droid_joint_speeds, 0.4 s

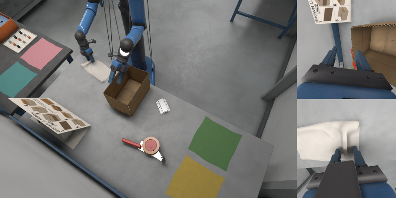R joints -15 -19 102 7 -72 19, 335 -120 22, 15 16 -98, -8 -98 -17, 42. L joints 22 -9 129 17 -74 56, 505 317 294, 76 0 -65, -62 26 -74, 58. Torso joints 827. Base. Camera 864 823 1239, -34 -26 -90, -52 85 -5

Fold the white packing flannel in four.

[0.03, -0.07, 0.04, 0.01, 0.02, -0.04, 0.56, 0.00, 0.00, 0.00, 0.00, 0.00, 0.00, 0.38, 0.000, 0.000, 0.000, 0.000]
